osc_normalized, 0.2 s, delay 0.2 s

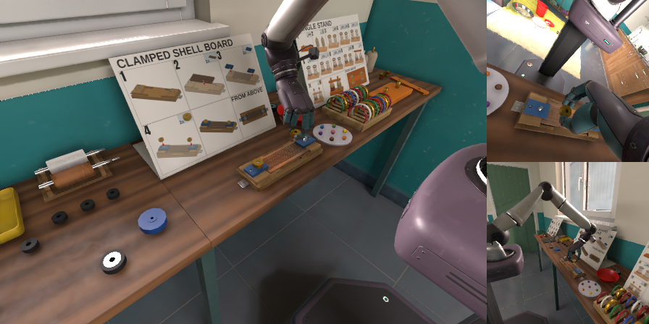R 473 -23 86, 0 1 -100, -97 23 0, 20, tips 15 30 124, 23 65 125, 6 66 125, -10 43 56, -22 42 51. Base. Camera 125 453 446, 59 -50 -64, -63 -77 2

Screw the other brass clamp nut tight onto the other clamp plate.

[-0.002, -0.016, 0.001, 0.000, -0.002, 0.036, 0.89, 0.000, 0.000, 0.000, 0.000, 0.000, 0.000, 0.000, 0.000, 0.000, 0.000, 0.000, 0.000, 0.000, 0.000, 0.000, 0.000, 0.000, 0.000]
